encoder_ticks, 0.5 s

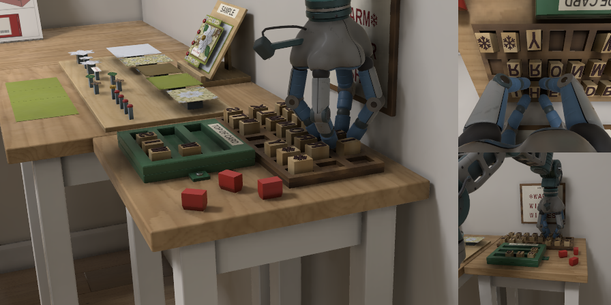R joints 32 -6 49 63 -4 64 -62, 676 -301 35, 8 -1 -100, 77 64 5, 30, tips 0 -25 158, 25 0 158, 0 24 157, -25 0 158. Torso joints 515. Base. Camera 155 -1108 337, 38 86 -33, 91 -41 -4
2411,1975,2610,2760,2007,2775,1343,30,0,-25,158,25,0,158,0,24,157,-25,0,158,515,0,0,2048

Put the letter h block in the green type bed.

2418,1956,2476,2915,2012,2753,1351,29,0,-24,158,24,0,158,0,25,158,-24,0,158,515,0,0,2048
